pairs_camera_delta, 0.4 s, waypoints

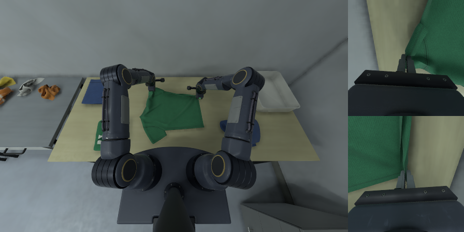R 193 -171 972, 0 16 99, 0 -99 16, 4. L -167 -237 968, 0 8 100, 0 100 -8, 3. Base. Head 0 62. Camera 813, 0 -47 -88

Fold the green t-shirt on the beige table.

R: position x=+0 y=-5 z=+5 rotation rx=-3.4 ry=+0.0 rz=-0.1 grip=-2 | L: position x=-4 y=-15 z=+36 rotation rx=-3.0 ry=-0.1 rz=-0.3 grip=-3 | base forward=+0 left=+0 turn_left=+0.0 | head pan=+0.1 tilt=+0.0
